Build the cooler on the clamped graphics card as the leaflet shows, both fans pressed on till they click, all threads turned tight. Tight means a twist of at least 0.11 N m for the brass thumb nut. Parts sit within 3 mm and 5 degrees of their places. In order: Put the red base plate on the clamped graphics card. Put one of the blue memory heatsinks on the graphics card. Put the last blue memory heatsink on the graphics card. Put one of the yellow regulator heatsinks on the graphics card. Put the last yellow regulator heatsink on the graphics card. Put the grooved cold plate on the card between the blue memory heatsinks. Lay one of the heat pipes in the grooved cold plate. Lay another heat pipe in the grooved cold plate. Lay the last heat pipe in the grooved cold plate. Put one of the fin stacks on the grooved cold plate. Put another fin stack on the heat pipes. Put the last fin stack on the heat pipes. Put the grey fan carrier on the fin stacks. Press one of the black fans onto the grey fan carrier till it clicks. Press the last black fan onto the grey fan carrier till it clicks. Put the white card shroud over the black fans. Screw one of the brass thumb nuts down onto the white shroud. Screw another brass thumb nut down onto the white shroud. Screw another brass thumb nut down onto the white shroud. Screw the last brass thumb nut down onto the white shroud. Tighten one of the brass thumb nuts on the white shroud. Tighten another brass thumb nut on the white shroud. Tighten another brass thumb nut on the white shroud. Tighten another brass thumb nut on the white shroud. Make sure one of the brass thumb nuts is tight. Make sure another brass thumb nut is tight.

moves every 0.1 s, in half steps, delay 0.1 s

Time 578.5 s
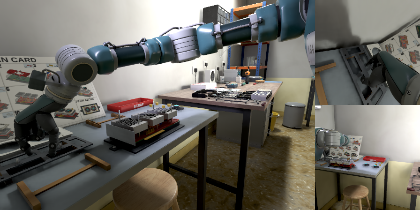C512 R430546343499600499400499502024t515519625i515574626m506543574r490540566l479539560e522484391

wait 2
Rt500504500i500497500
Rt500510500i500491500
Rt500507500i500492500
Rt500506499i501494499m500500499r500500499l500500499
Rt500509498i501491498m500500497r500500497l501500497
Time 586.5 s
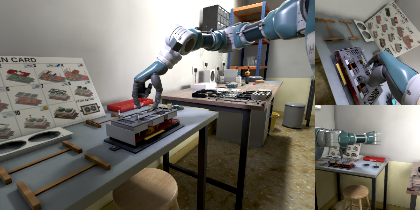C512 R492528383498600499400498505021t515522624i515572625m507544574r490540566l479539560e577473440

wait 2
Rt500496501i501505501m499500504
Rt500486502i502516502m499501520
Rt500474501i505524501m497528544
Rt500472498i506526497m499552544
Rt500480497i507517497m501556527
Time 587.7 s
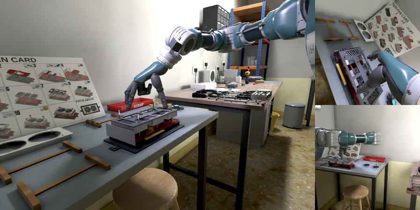C512 R492528383498600499400498505096t515489623i524604625m506604626r490540566l479539560e577473440

R506478519500498500500t500511501i500489500m500489500
R511478546t500512501i500490500m500488500
R515486575500496500500t500509500i500491500m500488500
R518494596t500509500i500489500m500488500
R521500606500496500500t500509500i500491500m500488500e579492508
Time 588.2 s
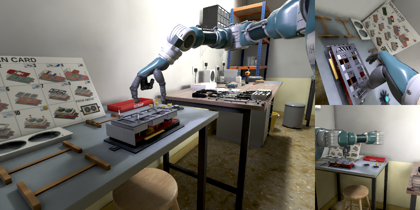C512 R494524397498600499400498503066t515504625i524586626m506585625r490540566l479539560e589471442

R521506609502496499500t500509500i500491500m500488500e571492505
R522508611t500508500i500489500m500495500e565496501
R521510609502496499500t500508500i500495500m500495500e559498501
R521512609t500509500i500495500m500497500
R520518608501496502500t500502499i500496499m500495499
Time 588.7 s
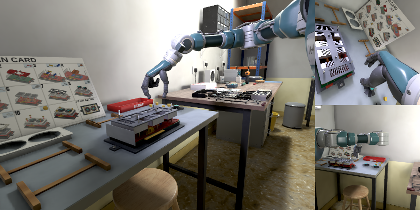C512 R499526425499600499400499499041t515518625i524574626m506573626r490540566l479539560e604470443

R519530600501496502500t500501500i500498500m500499500
R517546581502496499500t500502500i500499500m500499500
R511558555t501507499i500498499m500498499r500500499l500500499
R507554526502498499500t500503500i500500499m500501500r500500501l501500500
R502538509i500501500m500501500r500500501
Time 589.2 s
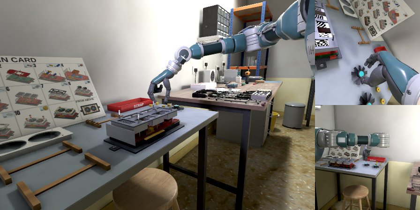C512 R503538443499600500400499497032t515523624i524570625m506570625r490540566l479539559e607474443

R502518499501498502500
hold
hold
hold
hold
R500510497
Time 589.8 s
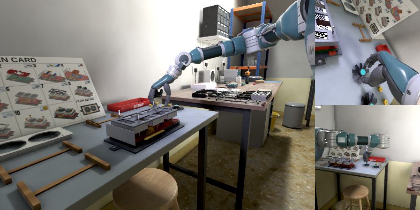C512 R503540443499600500400499496035t515522625i524572625m506572625r490540567l479539560e607474443

R500522497499500498500
R500528497
R500522497
R502512496
hold
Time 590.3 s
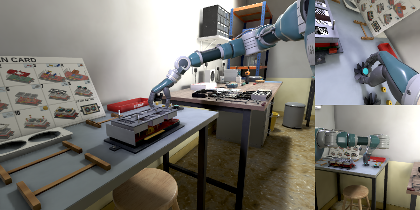C512 R502545443499600499400499496035t515522625i524572625m506572625r490540567l479539560e606476443

hold
hold
Rt500504500i500497500m500498500
Rt500506500i500492500m500492500
Rt500506500m500490500
Rt500506500i500495500m500495500
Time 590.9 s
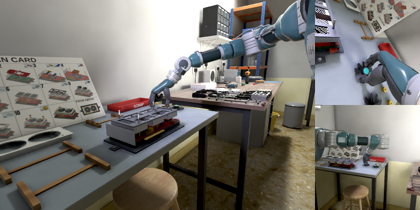C512 R503545443499600499400499496025t515526625i524566626m506566626r490540567l479539560e606476442

Rt500503499i500499500m500500499r500500499
R502500499t501508498i499498499m500498499r500500498l500500499
Rt501513496i499495498m500495498r500500497l500500497
Rt501511497r500500497
R500496497t500508498i500496499r500500497l501500497
R500482497r500500497
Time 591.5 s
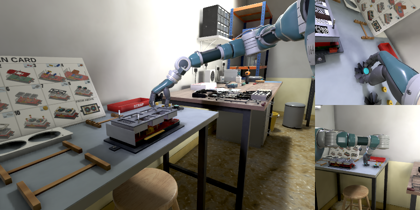C512 R503545443499600499400499496022t515528624i524565625m507566625r490540563l479539557e606476443

R500464497r500500497l500500498e506484500
R500436497r500500497l500500498
R499414493
R496400480r500501497l500501498
R491400463
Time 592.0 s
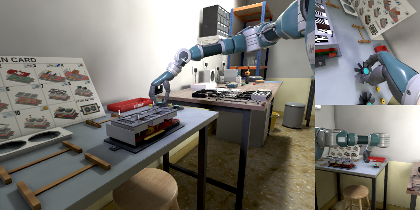C512 R503532443499600499400499496022t515528624i524565625m507566625r490540559l479539554e608471443

R483420432
R478448408r500501499l500501498
R472476392
R471494387
R471504385t500509498i499495499r499501499l500501500
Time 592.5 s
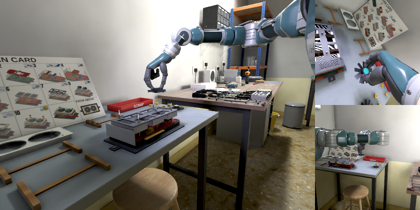C512 R498518423499600500400499496022t515528624i524565625m507566625r490541557l478541551e601469443

R471508385500502500500t500508498i499496499
R471506385r499501499
R472506386r500501499
R472506386
R473508388e413484483
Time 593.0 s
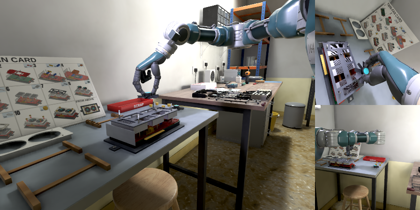C512 R491520396500600500400500497022t515528624i524565625m507566625r490543556l478542551e582471441

R476510396e418478479
R479512412
R486518438
R491516463
R497512484
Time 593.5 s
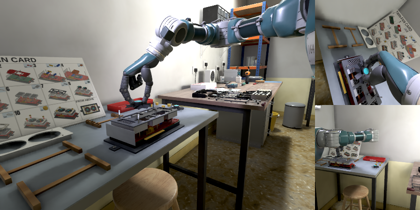C512 R485523375500600500400500497022t515528624i524565625m507566625r490543556l478542551e566469436

hold
hold
hold
R500500497
R502504499501498502500
R502510499
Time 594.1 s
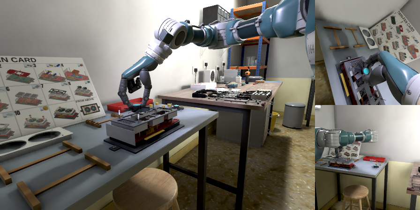C512 R485524374499600500400499497022t515528624i524565625m507566625r490543556l478542551e566470436

R502512499
R502512499
R500510497
R500510497
R500510497
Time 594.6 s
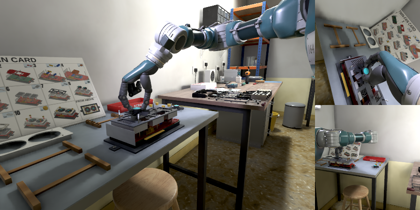C512 R485527374499600500400499496022t515528624i524565625m507566625r490543556l478542551e566472436

R502512499
R502510499
R500508497
R500500497t500510498m499494498
hold
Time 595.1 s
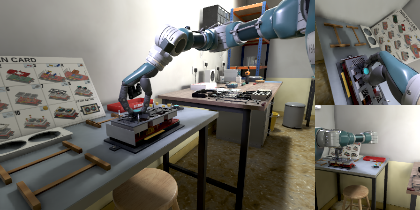C512 R485529374499600500400499496022t515528624i524565625m506566625r490543556l478542551e566473436

hold
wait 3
R502504499t500508498m500495498
R502508499
R502510499t500509498
R502514499t500510498m500494498
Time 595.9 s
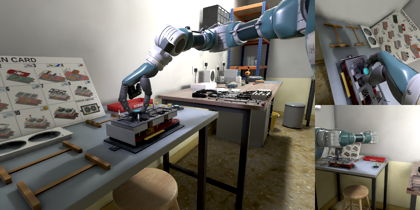C512 R485529374499600500400499496022t515528624i524565625m506566625r490543556l478542551e566473436

R502518499t500511497i499495498
R502522499t500512497i499495499m500493497
hold
Rt501513497m500495498
hold
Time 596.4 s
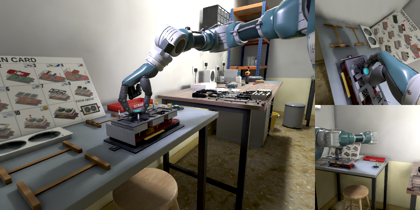C512 R485529374499600500400499496022t515528624i523564625m506565625r490543556l478542551e566473436

hold
R502524499
R502526499
R502528499
R502530499
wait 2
R503514500t501507498i500498499m500497499
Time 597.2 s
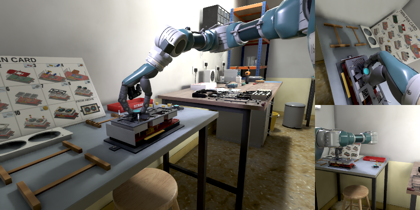C512 R485529374499600500400499496022t515528624i523564625m506565624r490543556l478542551e565474436

R503496500t501500500i500500501m500499500
R502480499t500499500i500501500m500501500
R503462500t499498500i500501500m500502500
R512440514t499498500i500502500m500502500
R520434535t500496500i500505500m500504500r500499501l500499501
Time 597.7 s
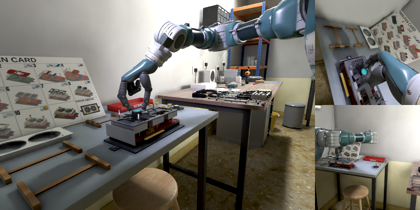C512 R485523375499600500400499496026t515525624i524566625m506568625r490543556l478542551e567471437

R532456567i500506500r500499502l500500503
R542488591m500503500r500498506l500499504
R547514602r500499504l501498506
R547522602r500497504
R549528601r500498503l500500502e600500511
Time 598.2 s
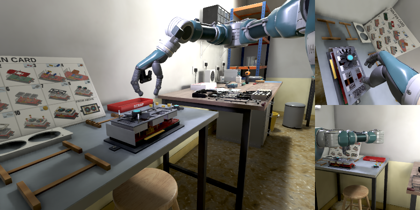C512 R495520397499600500400499496034t515522624i524572625m506571625r490540562l478540557e590470442

R547528602500502500500r500499503l500500502e595494505
R547528602e589500499
R549528601
R549528601r500501501
R547528602r500501501
